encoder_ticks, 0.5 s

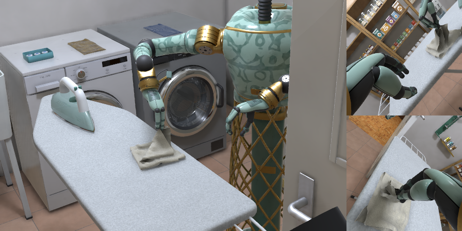R joints 142 104 39 124 -94 -59 -8, 337 -280 966, 0 1 -100, 84 54 0, 0, tips 12 40 104, 17 46 107, 4 37 104. L joints 81 39 82 131 21 47 -113, 366 -32 987, 27 -31 -91, -57 71 -41, 32, tips 13 -17 105, 18 -62 106, 3 -62 105. Torso joints 730. Camera 1613 223 1642, -85 -30 -42, -31 95 -6
3661,3229,2492,3464,983,1373,1953,0,12,40,104,17,46,107,4,37,104,2970,2490,2983,3539,2286,2581,767,32,13,-17,105,18,-62,106,3,-62,105,730

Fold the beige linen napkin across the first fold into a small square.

3622,3281,2439,3372,1085,1392,1616,0,15,61,95,16,29,99,4,33,101,2972,2490,2983,3540,2289,2583,767,32,13,-17,104,18,-62,106,3,-62,105,729
